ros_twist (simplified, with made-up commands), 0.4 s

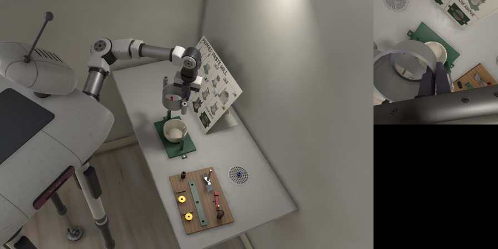R 669 -211 255, 0 0 -100, 29 -96 0, 5. Camera -199 -634 1304, 56 26 -79, 52 -85 9

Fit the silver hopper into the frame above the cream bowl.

twist: {linear: {x: -0.065, y: -0.083, z: -0.039}, angular: {x: 0.00, y: 0.00, z: -0.27}}
gripper: {position: 0.000}
